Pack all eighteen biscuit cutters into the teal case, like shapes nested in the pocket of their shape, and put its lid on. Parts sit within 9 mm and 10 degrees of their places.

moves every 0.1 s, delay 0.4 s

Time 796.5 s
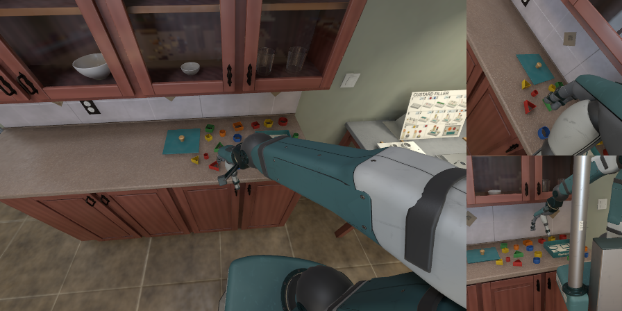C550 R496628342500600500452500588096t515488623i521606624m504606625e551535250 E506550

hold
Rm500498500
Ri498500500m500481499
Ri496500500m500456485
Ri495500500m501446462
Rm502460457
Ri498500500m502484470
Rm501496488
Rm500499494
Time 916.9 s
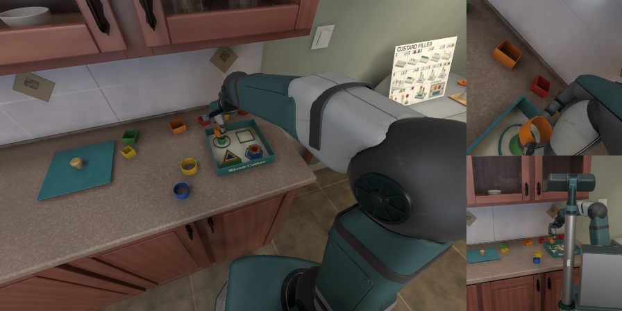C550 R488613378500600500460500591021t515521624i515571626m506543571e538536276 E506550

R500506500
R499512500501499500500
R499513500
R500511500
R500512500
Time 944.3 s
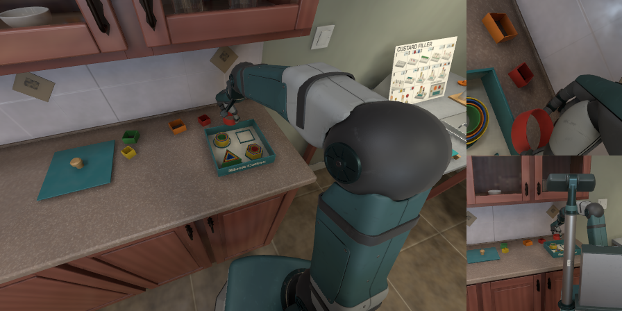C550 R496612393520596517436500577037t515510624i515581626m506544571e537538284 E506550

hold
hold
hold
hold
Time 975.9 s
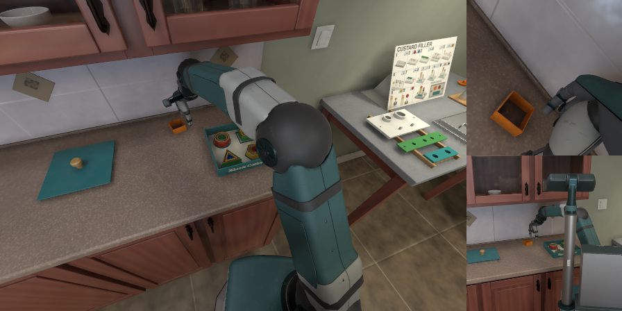C550 R452615397500600499446501584041t515508624i515585625m506543574e519550301 E506550

hold
hold
R500508499
R500516499t500506500i500495500
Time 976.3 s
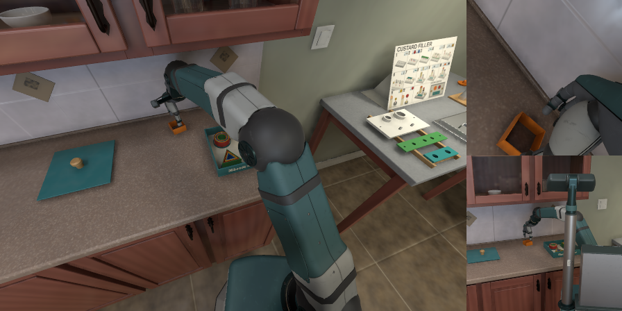C550 R444617398499600499444501583041t515508624i515585625m506543574e514555305 E506550

R500519500
R500517500i500495500
R500510500t500504500i500495500
Ri500495500
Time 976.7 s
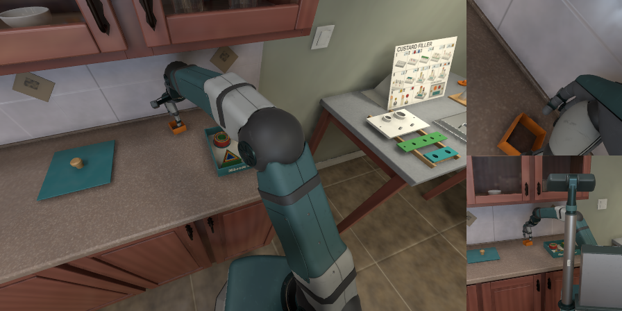C550 R443618398499600499444500583041t515508624i515585625m506543574e514554305 E506550

Rt501500500i500499500
Rt500501500i500499500m500500499
R501499500501499500500m500500498
R500490500501498499500t500502500i500498500
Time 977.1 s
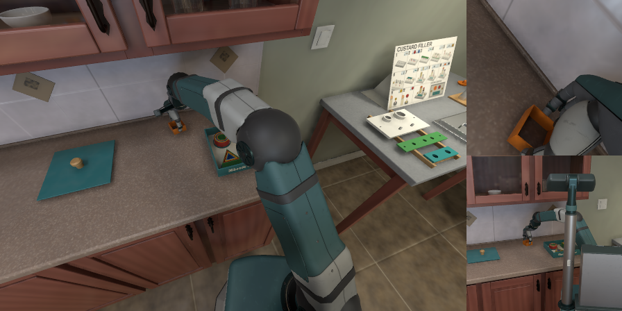C550 R443625398499600499444500583032t515514624i515579625m506543574e513555306 E506550

R500479499502496498500
R502471499502495497500m500500499
R506470498502496497500t500503500
R517480497501499498500
R529491494501502499500
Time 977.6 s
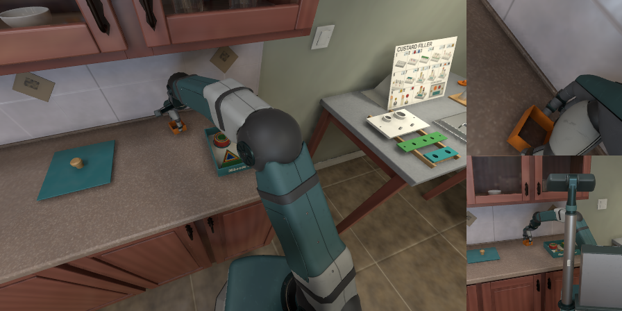C550 R443623398500600500443500582032t515514625i515579625m506543572e514555305 E506550

R541497492500504500500t500502500
R549499491500506500500
R552500491500507500500
R553500491499508500500
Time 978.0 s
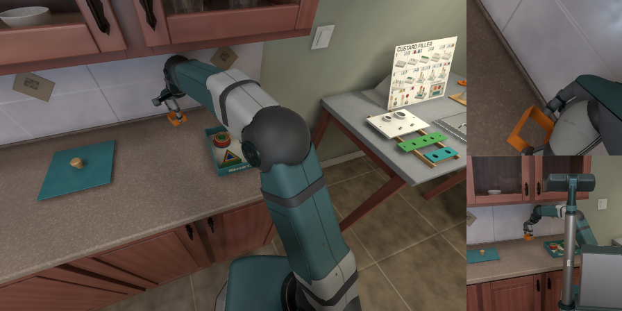C550 R447613397503600503439500579032t515514625i515579625m506543571e516552303 E506550

R554501491499508499500
R554501491500508499500
R554501491500509500500
R554500491499509500500
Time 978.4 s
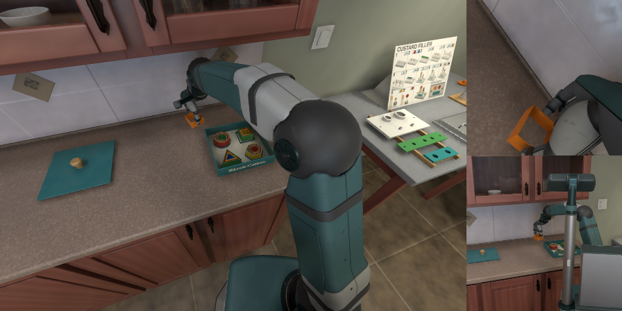C550 R466612393503600503445499584032t515514625i515579625m506543571e526544294 E506550

R552500492499509499500
R548500493499508499500
R538500495500507499500
R528500497500505500500
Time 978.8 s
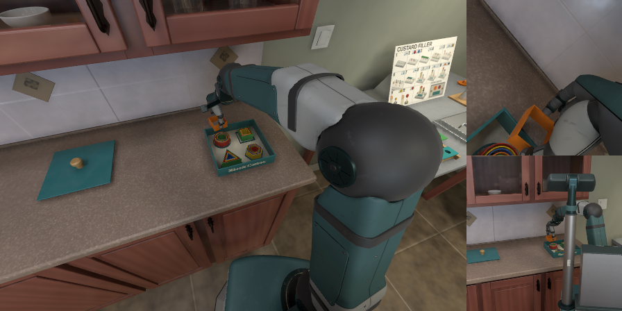C550 R488612389503600503456499590032t515514625i515579625m506543571e536538284 E506550

R517500499
R507500500
R502501500499500499500
hold
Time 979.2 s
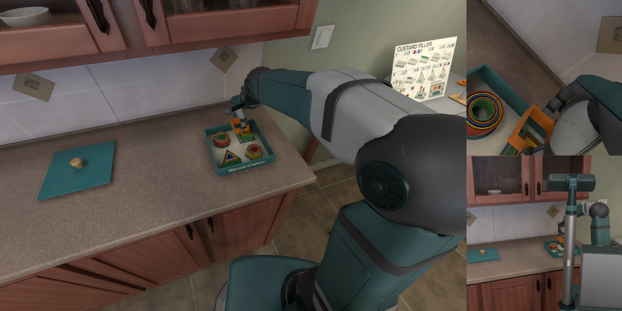C550 R506612385504600502467499594032t515514625i515579625m506543571e541536276 E506550

hold
R500505502501499499500
R500511503
R500513502500499499500
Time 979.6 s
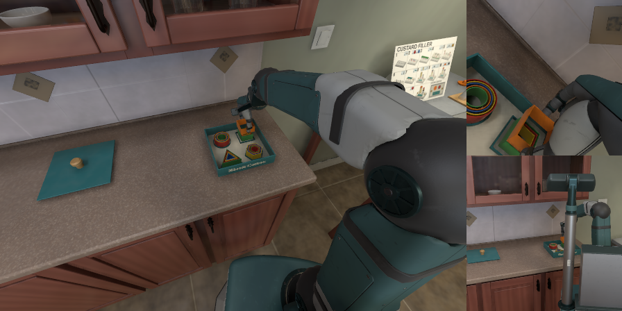C550 R511613385504600502469500595032t515514625i515579625m506543571e542536275 E506550

R500511500
R500510499500500500500
R500512499500501501500
R500513499
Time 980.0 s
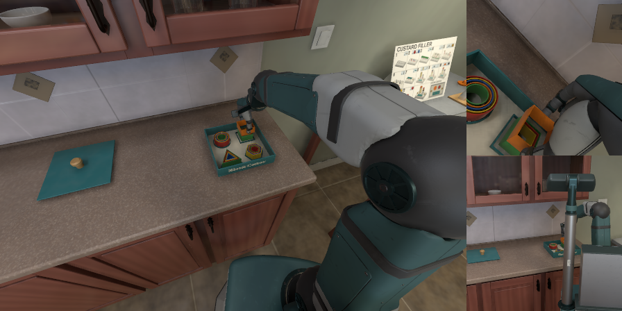C550 R511615385505600502468500595032t515514625i515579625m506543571e541536276 E506550

R500512499t499501500
Ri500499500
R500502500t500499500i500501500
Rt501497500i500504500
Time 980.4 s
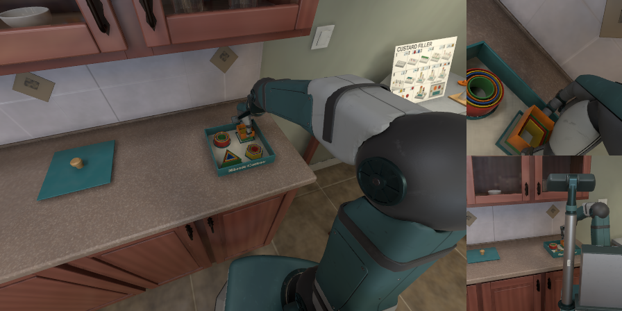C550 R511620385505600502468500595032t515514625i515579625m506543571e541536278 E506550

Rt501497500
hold
Rt500499500m500500501
Ri500501500
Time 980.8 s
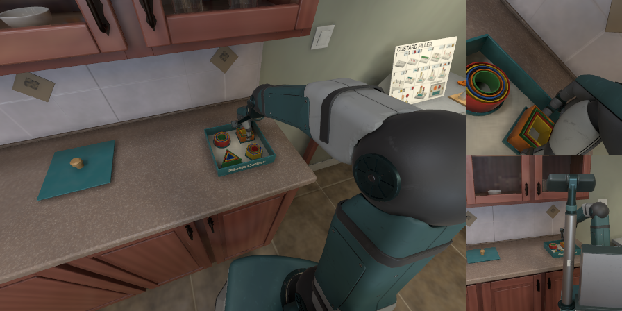C550 R511623385505600502469500595033t515514625i515579625m506543571e541537279 E506550

Rm500500501
hold
Ri500501500
R500498500
R500488500
R499479499t500504500i500495500m500500502
R493478494500498500500i500495500
R484483488500496500500t500504500i500495500
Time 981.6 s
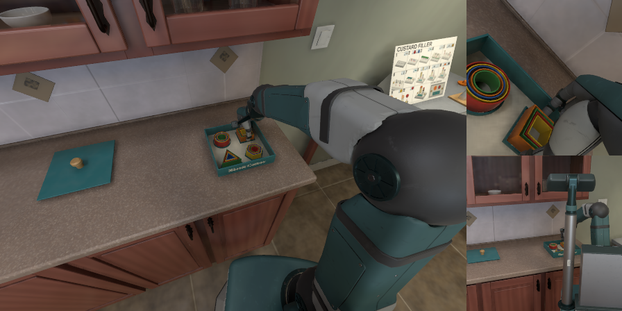C550 R511623385505600502469500595037t515511625i515582625m506543572e541537279 E506550

R472490479500493500500t500504500
R463497472500491501500t500501500i500498500m500500499
R457500468500489501500t500502500i500499500m500501500
R455501466499488501500i501497500m500500499
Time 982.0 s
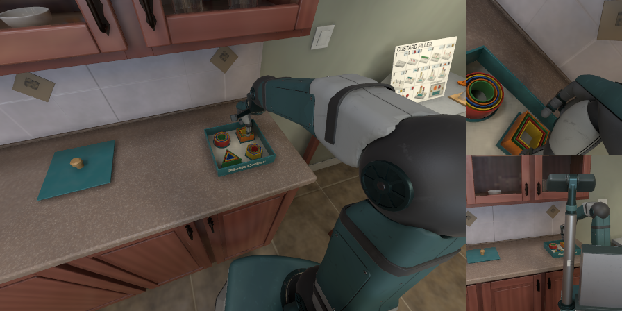C550 R509616384505600502468500595033t515513625i515579625m506543574e541536276 E506550

R453501465499488501500i501500500m500500501
R452500465499488501500i500501500
R452500465499487501500
R452500464499487501500
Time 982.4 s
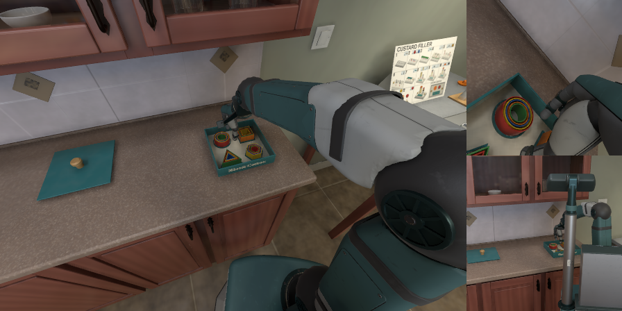C550 R496614374504600503456499590029t515516625i515576625m506544574e542535270 E506550

R452501464499487501500
R451501463499487501500
R451501464499488501500
R451500463499488501500
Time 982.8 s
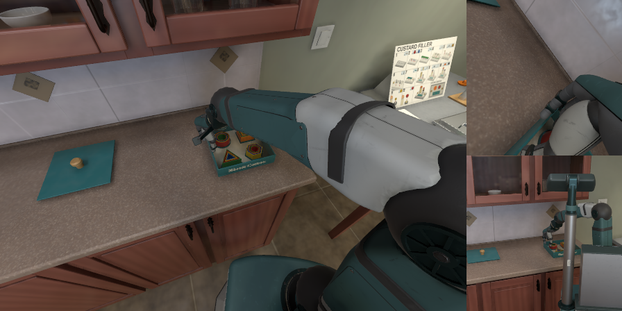C550 R477614360503600503440500580028t516517625i515576625m506544575e541535266 E506550

R452500463499488501500
R452500463499488501500
R452501463499488501500
R452501463499489501500
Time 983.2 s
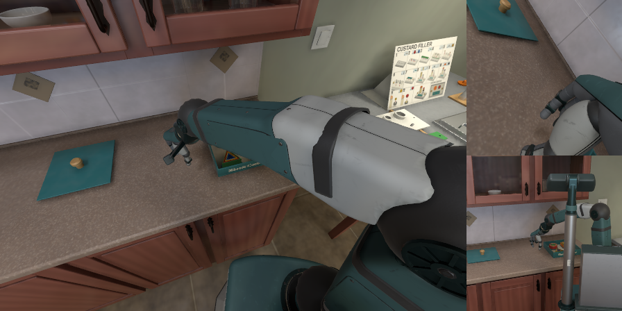C550 R458614346503600503427500568028t516517625i515577625m506544575e539535267 E506550

R452500463499489501500
R452500463499489501500
R453501463499490501500
R453501463499491501500
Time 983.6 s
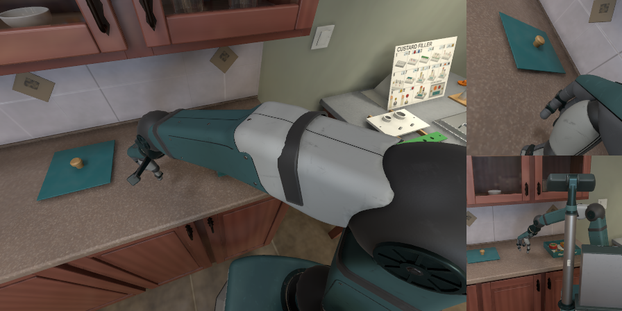C550 R441614333502600503417500556028t516517625i515577625m506544575e533536269 E506550

R453500463499491501500
R454500463500491501500
R454501464500491501500
R453501463499492501500
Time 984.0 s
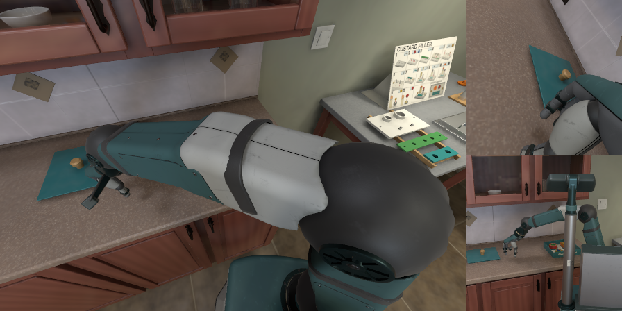C550 R421614319502600502409500542028t516517625i515577625m506544575e523538271 E506550

R453501464499493501500
R454500464499493501500
R455500464499493501500
R455501464500494501500
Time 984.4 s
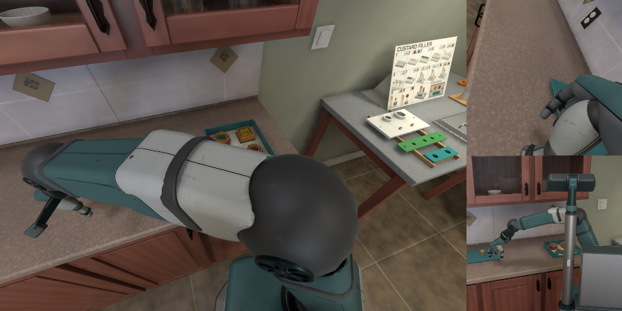C550 R400614302501600502404500528028t516517625i515577625m506544575e510543271 E506550

R456501466499494501500
R459501469499495501500
R468501474500496501500
R478500482500497501500
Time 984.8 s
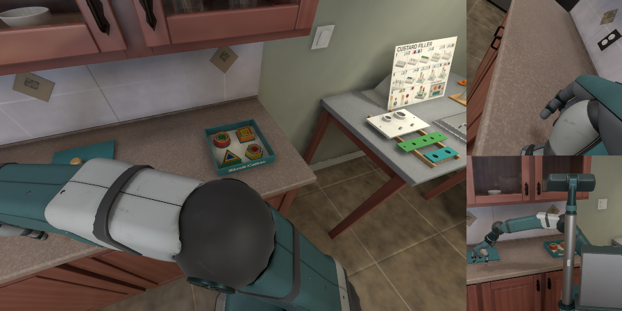C550 R380614288501600501402501518028t516517625i515577625m506544575e495551269 E506550

R489499490
R496500496
hold
hold
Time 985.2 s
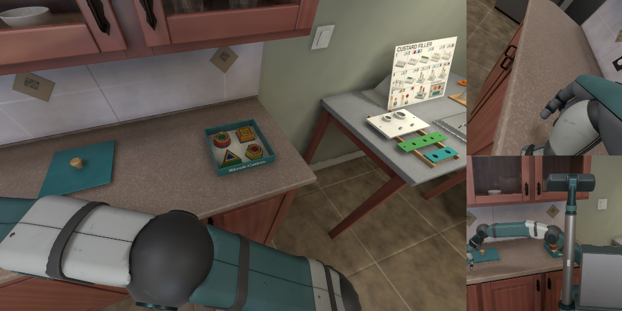C550 R364615275501600500401501510028t516517625i515577625m506544575e481565267 E506550

hold
B500500494
B500500485
B500500473
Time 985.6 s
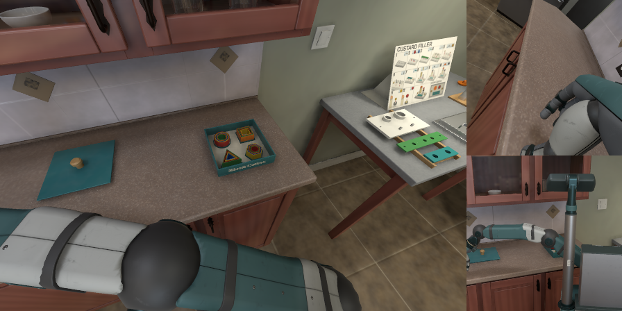C550 R360615273500600500400500509028t516517625i515577625m506544575e478568266 E506550

R501500501 B500500462
R501500501 B500500451
R500499502 B500500443
R500499501 B500500435
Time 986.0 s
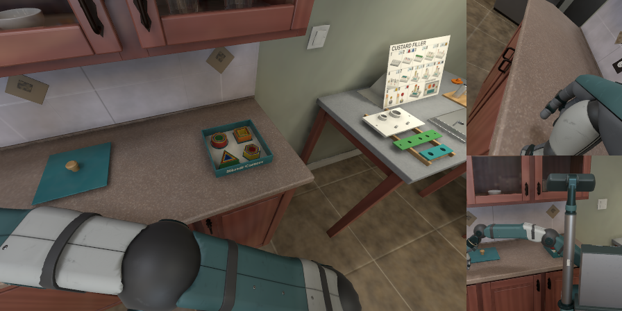C550 R360615273500600500400500509028t516517625i515577625m506544575e478568265 E506550

B500500430
R501500500 B500500425
B500500422
B500500419
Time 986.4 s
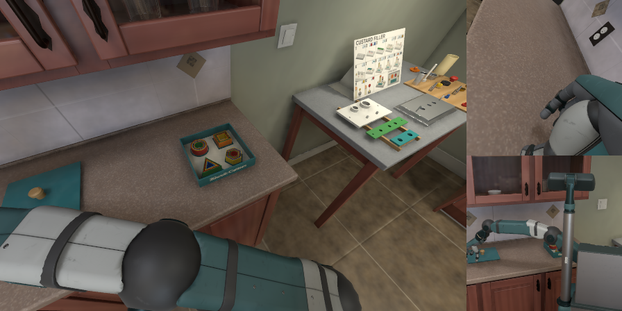C550 R360615273500600500400500509028t516517625i515577625m506544575e477568264 E506550

R500499501 B500500420
B500500421
B500500425
R501500500 B500500430
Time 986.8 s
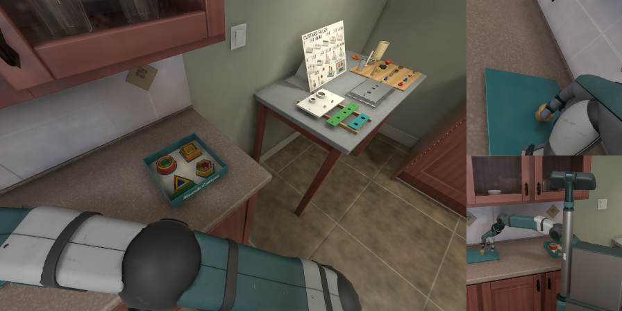C550 R361615273500600500400500509028t516517625i515577625m506544575e477568264 E506550

B500500436
B500500444
B500500453
R500500499 B500500463
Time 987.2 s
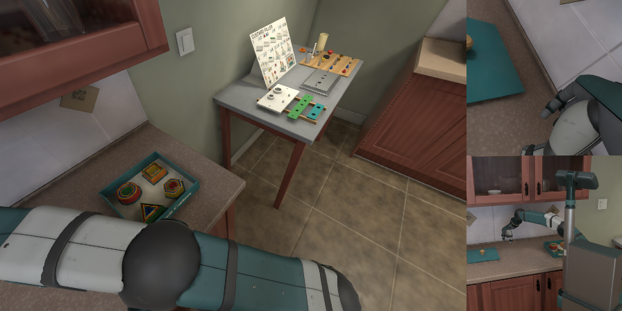C550 R361615273500600500400500509028t516517625i515577625m506544575e477568264 E506550

B500500473
R500500499 B500500485
R500499498 B499500495
B492500500
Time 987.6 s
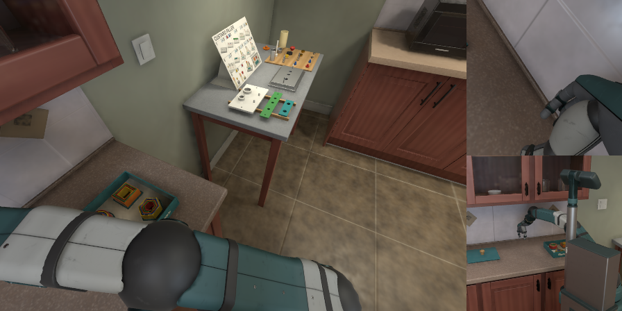C550 R361615273500600500400500509028t516517625i515577625m506544575e478568265 E506550

B482500500
R500500499 B470500500
B460500500
B451500500
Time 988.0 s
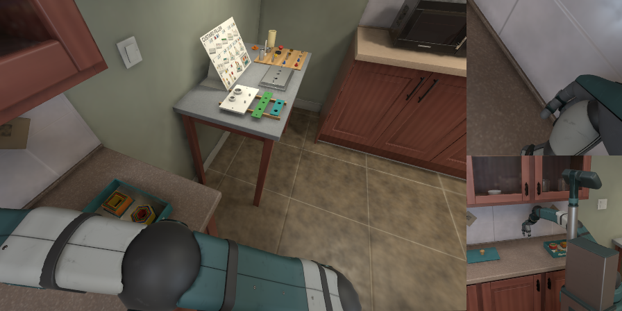C550 R361615272500600500400500509028t516517625i515577625m506544575e478568266 E506550

B444500499
B438500499
B435500499
B433500499
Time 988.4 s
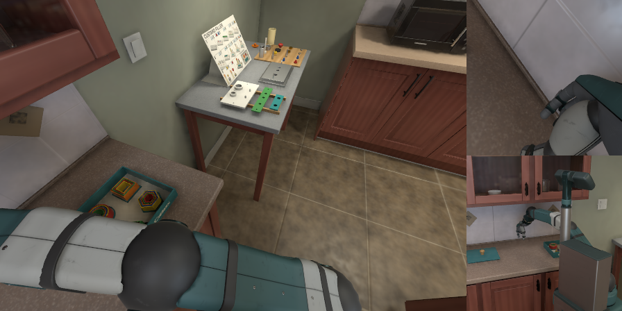C550 R360615272500600500400500509028t516517625i515577625m506544575e478568265 E506550

B432500499
B434500499
B437500499
B443500499
